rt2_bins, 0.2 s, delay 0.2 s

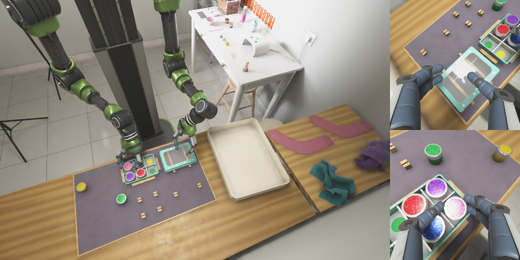R 423 -175 849, 37 -51 -78, -69 -71 14, 37, tips 0 -28 146, 12 24 146, -12 28 147. L 493 91 920, 42 -39 -82, -80 -59 -13, 45, tips 0 32 145, 12 -30 146, -12 -30 146. Base. Camera 894 -72 1751, -48 27 -84, 45 89 3

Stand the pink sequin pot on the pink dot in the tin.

0 128 128 131 128 128 128 166 128 126 128 128 130 128 128 130 128 128 128 128 128 128 128 163 128 128 128 128 128 128 128 128 128 128 128 128
